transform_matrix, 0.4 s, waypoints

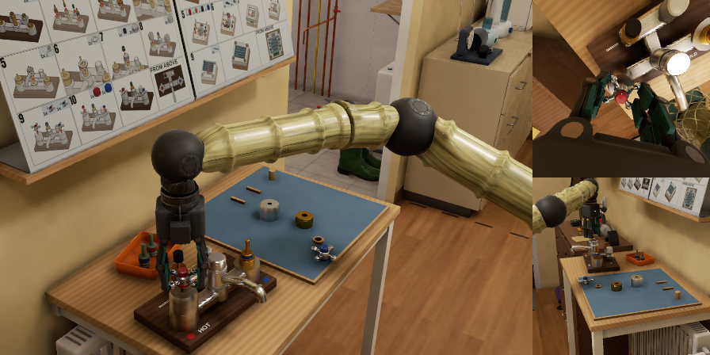R 902 -10 136, 0 1 -100, -94 -34 0, 49. Base. Camera 577 797 781, 19 -87 -46, -97 -23 3
matrix: 0.340 -0.940 0.002 0.902 -0.940 -0.340 0.005 -0.010 -0.004 -0.004 -1.000 0.136; gripper: 0.049
base: 0.000 0.000 0.000

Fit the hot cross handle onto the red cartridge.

matrix: 0.339 -0.941 0.001 0.902 -0.941 -0.339 0.004 -0.010 -0.004 -0.002 -1.000 0.128; gripper: 0.040
